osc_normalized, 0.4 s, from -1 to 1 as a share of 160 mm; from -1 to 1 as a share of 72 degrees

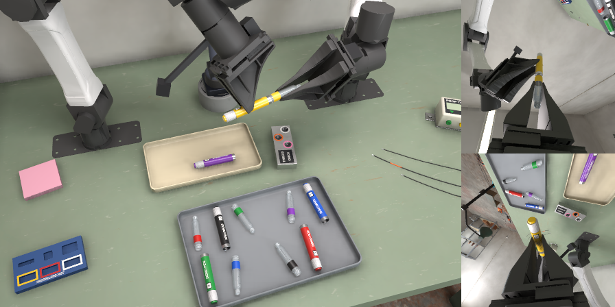R 244 -1 210, 34 50 -80, -87 -15 -47, 14. L 232 72 211, 32 -93 15, 88 24 -40, 14. Camera 731 -139 714, -61 14 -78, 24 97 -1

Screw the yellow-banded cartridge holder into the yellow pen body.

[0.000, -0.002, 0.000, -0.002, 0.000, 0.000, 0.88, -0.002, -0.005, -0.003, 0.145, -0.681, -0.063, 0.90]
